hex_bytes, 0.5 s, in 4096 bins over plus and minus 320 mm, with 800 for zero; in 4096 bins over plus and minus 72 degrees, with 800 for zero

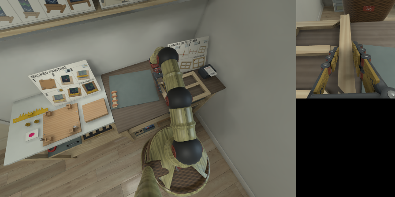R 138 857 538, 32 57 -76, -92 0 -39, 35. Base. Camera 912, 0 88 47, 100 0 0

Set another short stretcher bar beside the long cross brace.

7CA8238007FD7EE7FCD21800800800
